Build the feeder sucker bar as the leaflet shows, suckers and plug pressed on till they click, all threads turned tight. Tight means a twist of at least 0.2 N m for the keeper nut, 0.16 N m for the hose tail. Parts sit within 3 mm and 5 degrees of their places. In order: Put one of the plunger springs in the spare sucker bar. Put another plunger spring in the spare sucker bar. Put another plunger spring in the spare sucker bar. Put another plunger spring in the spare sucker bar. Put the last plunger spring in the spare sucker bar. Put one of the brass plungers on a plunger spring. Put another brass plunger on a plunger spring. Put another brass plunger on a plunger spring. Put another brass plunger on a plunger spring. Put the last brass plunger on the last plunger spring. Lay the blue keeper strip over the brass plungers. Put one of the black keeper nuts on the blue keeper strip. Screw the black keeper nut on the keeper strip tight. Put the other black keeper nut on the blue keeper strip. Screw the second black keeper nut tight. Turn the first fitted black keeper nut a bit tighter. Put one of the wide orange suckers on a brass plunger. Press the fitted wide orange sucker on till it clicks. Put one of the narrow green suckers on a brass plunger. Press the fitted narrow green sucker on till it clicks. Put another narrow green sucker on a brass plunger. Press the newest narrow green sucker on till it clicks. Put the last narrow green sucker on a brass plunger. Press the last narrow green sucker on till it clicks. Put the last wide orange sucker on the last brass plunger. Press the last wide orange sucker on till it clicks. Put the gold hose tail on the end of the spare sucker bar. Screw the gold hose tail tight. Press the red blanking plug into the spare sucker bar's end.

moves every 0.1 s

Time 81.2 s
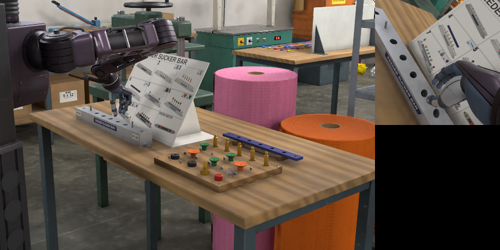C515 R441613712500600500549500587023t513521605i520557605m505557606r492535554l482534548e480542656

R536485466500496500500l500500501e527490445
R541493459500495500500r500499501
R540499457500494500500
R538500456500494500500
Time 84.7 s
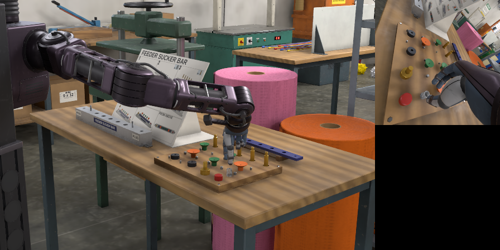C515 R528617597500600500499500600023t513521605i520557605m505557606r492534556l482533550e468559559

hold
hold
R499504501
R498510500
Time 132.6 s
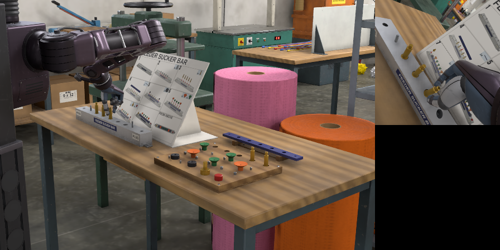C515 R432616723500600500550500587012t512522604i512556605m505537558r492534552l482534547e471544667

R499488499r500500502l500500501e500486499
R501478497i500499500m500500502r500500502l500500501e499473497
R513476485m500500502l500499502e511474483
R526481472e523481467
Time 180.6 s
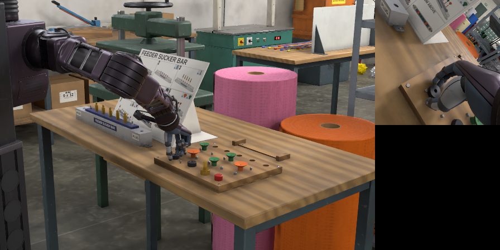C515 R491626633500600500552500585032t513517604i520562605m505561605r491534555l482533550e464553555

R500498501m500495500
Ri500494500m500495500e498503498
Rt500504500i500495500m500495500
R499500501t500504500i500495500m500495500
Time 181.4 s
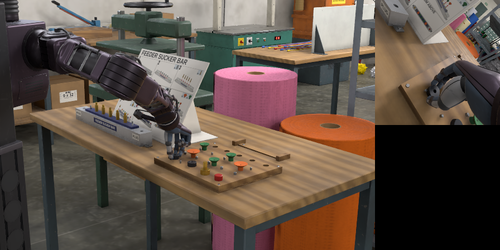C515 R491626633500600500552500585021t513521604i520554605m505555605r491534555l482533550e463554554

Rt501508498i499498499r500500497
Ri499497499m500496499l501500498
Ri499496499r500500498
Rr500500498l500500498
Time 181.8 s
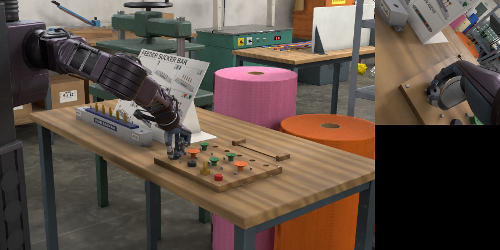C515 R491626633500600500552500585020t513522604i520554605m506555606r492533552l483533547e463554554

Rt500507499r500500498
R499494501r500501498l500501498
R499483502
R495473511500499500500t500508498r500501498
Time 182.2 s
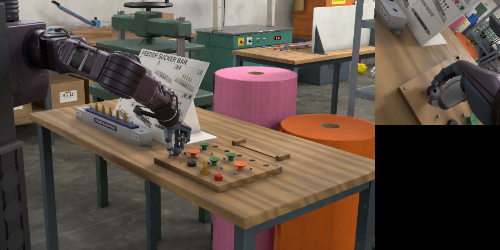C515 R491622633500600500552500585020t513522605i520554605m506555606r492534550l482534545e463553554

R490468526500498500500l500501499
R485472541500496500500t501509498i500496499m500495498
R483480550500495500500r500501499l500501499
R481489553500495500500t501509498i499495499r500501499
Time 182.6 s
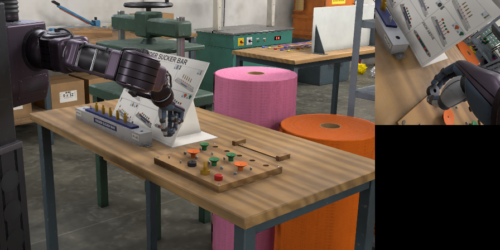C515 R485612649500600500547500588020t513522604i520554605m506555605r492535548l482535544e471552561

R478493553500494500500
R475494553500494500500
R472494552500494500500r500501499l500500499
R470494550501493500500
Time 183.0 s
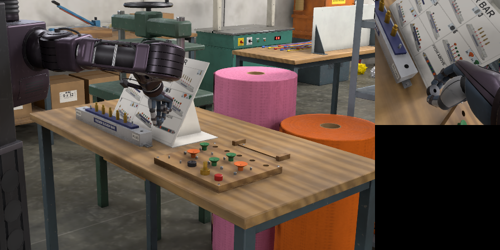C515 R475610670500600500540501592020t513522604i520554606m506555605r492536548l482535543e486549584

R468494548501493500500e520491563
R466494547500493500500e514490564
R465494545500493499500e508491565
R463494545500492500500e502493564
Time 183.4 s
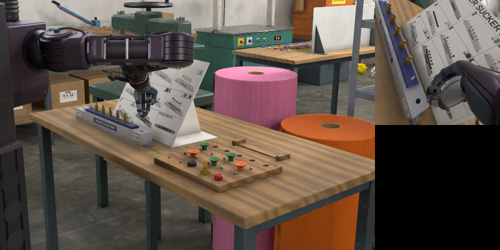C515 R462607689500600500531500595020t513522604i520554606m506555605r492536547l482535543e492546610

R463494544501493500500e497494561
R462494544501493500500e493494559
R463494543500493500500e488494557
R463493544500493500500e483494556
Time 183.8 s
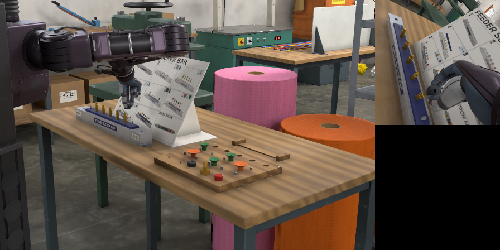C515 R447605707500600499521501598020t513522604i520554606m506554605r492536547l482535543e489543635

R462494543500493500500e481496551
R462494543501493500500e477497549
R462494542501494500500e475496545
R462493543501494500500
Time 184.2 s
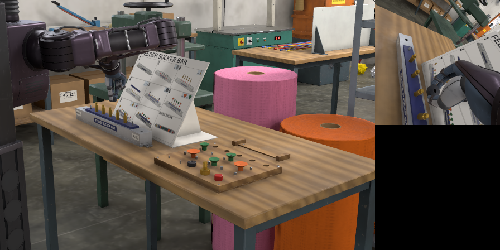C515 R432603724500600500512500599020t513522604i520554606m506554605r492536547l482535543e480541655

R462494543501494500500
R463495543500495500500
R462498543500495500500
R464506541e462506534
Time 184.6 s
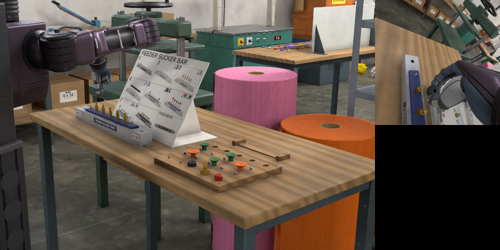C515 R417602742500600499505501600020t513522604i520554606m506554605r492536547l482535543e467542672

R467517538501498500500e461512531
R475525529
R485527516
R495521505
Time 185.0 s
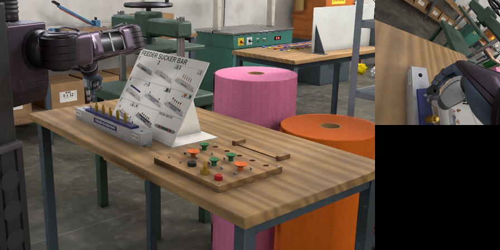C515 R408611752500600499504501600020t513522604i520554606m506554605r492536547l482535543e454548681

R499511500
hold
hold
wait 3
R500499498
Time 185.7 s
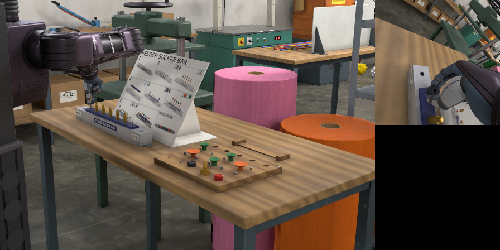C515 R408613752500600500504500600020t513522604i520554606m506554605r492536547l482535543e453550682

hold
R499499498
hold
hold
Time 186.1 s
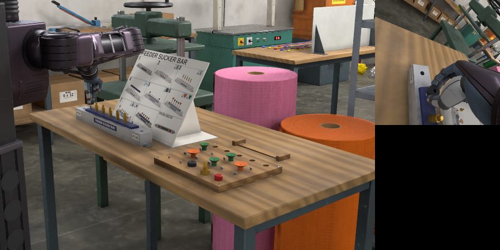C515 R409613752500600500504500600020t513522604i520554606m506554605r492536547l482535543e453550681

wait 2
R499501500501500499500
R499502500
R499503499
R499502499
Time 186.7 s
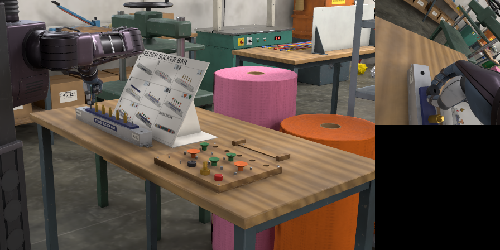C515 R409614752501600501504499600020t513522604i520554606m506554605r492536547l482535543e453551681

hold
R499501500
R499502499
R499502499
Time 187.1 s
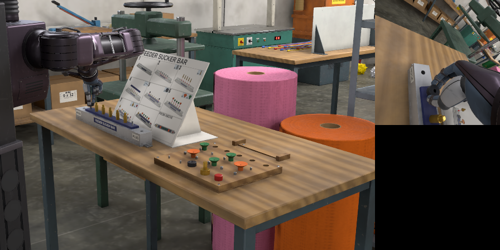C515 R409615752501600501504499600020t513522604i520554606m506554605r492536547l482535543e453551681

R499501499
R499501500
R499502500
R499503499
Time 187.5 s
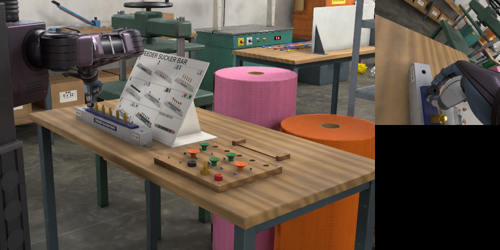C515 R409616752501600501504499600020t513522604i520554606m506554605r492536547l482535543e453552681

R499503499
R499503499500504500500
R499501500500511500500
R499500500500518499500
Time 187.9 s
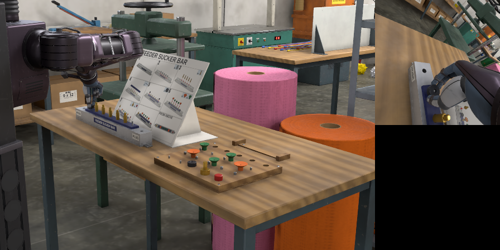C515 R409617752500600500510500599020t513522604i520554606m506555605r492536547l482535543e452553682

R499500499500521499500
R499500499500517500500e490500505
R499500499500510500500
hold
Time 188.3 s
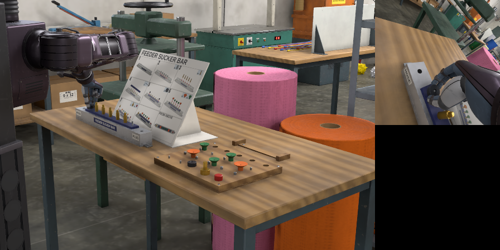C515 R409617752501600500532499595019t512522604i520554606m506555605r492536547l482535543e448553684

hold
Rt502507498i500497499m499496498
Rt501503500i500499500m500498500
Rt500499500i500501500m500501500
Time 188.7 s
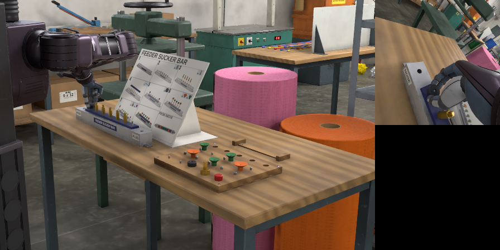C515 R409617752501600500533499594020t512522604i520554606m505555605r492536547l482535543e448553684

Rt500497500i500503500m501503500
Rt500495500i499505500m500505500
Rt500494500i499508500m500507500r500500502l500499501
Rt500497500i500505500m499504500r500500503l501498505
Rr500499503l500499503
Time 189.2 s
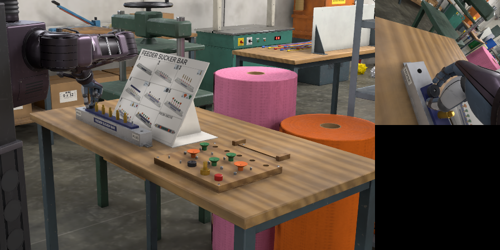C515 R409617752501600500533500594033t512516604i519562606m506562606r492536549l482534544e448553684

R501500500t500501500r500498505l500499502
R512500503500501500500r500499503l500500501
R523500507500503501500r499500503
R512500508r500500502l500500501
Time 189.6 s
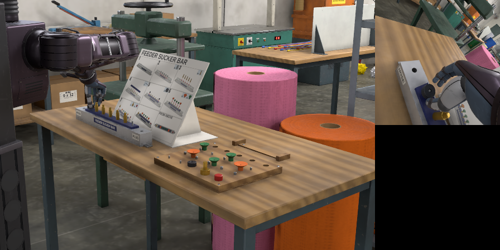C515 R413617753501600500534500594033t512516605i520562606m505562606r492535553l482533547e450554683

R488500506l500500501
R471500509l500500501
R468499511r500499501l501500501
R470499496t511505501l501500503
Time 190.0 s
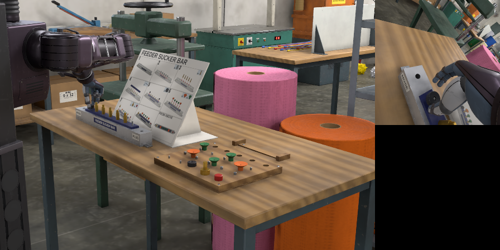C515 R407617756500600500535500594040t506509604i520562606m505562606r492534555l482533548e443555686

R480499477t510510500l500500501
R500500472t503503500l500500501
R518499481t499500500l500500501
R528500487t498499500
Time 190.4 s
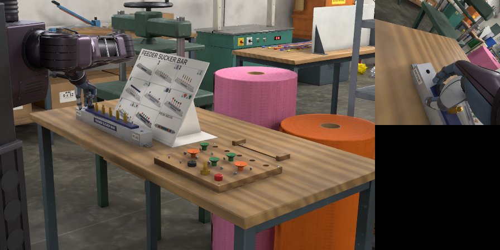C515 R404617749500600501534499594035t514518605i520562606m507569607r492534555l482533550e447555684

R532500487m498492499
R527500501i499495499m498489498
R518500522i498490499m500496499
R499500527m500500499
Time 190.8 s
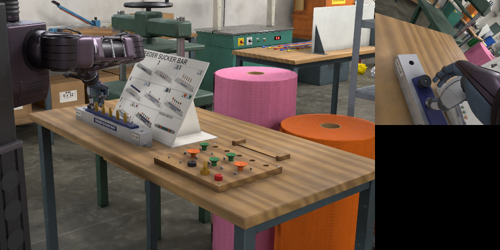C515 R415617750500600500535500594031t513517605i520562605m505560605r492534555l482533550e453555681

R481500518i500499500
R471500511i500501500m500501500
R469499511t504502500
R471499496t509507500
